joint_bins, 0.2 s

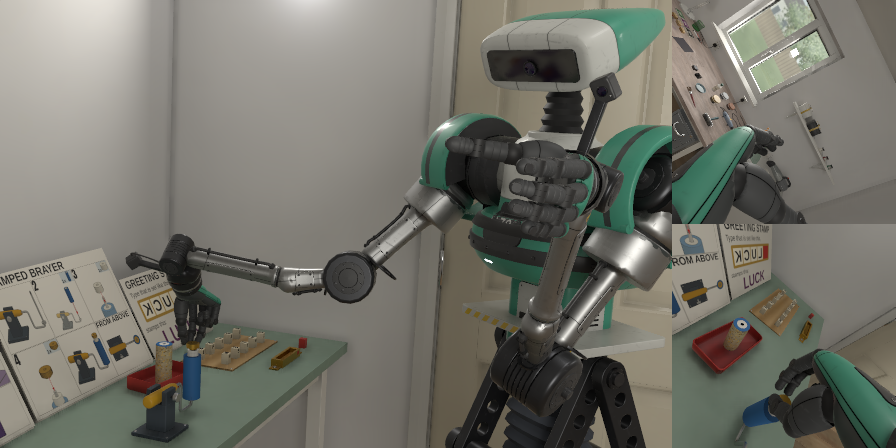R joints 36 14 32 61 -45 -101 93, 405 -583 151, 2 0 -100, -70 -72 -1, 10, tips 25 43 120, 24 67 125, 6 68 124, -10 41 61, -22 39 55. L joints 30 -11 28 136 -11 -64 84, 475 418 609, 98 -9 15, -11 -98 14, 96, tips 15 12 123, 21 -106 124, 4 -106 125, -13 -107 122, -28 -104 102. Torso joints 437. Base. Camera 946 1004 658, -47 -87 -15, -88 47 5

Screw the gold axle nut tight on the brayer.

128 129 129 127 129 129 128 134 125 120 128 128 128 128 128 130 128 128 128 130 128 128 129 128 127 126 129 126 128 128 255 128 128 128 128 128 128 128 128 128 128 128 128 128 128 128 128 128 128 128
